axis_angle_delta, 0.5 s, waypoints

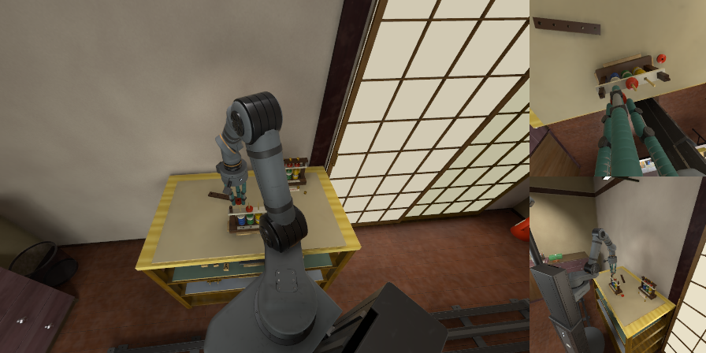R 471 -138 214, 0 0 -100, -13 -99 0, 32. Base. Camera 2 115 866, 54 -46 -70, -65 -76 0

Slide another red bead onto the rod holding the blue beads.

position: 0.0 0.0 -4.8; rotation: 0.96 -0.26 0.03 0.2; gripper: 0.1
base: 0.0 0.0 0.0
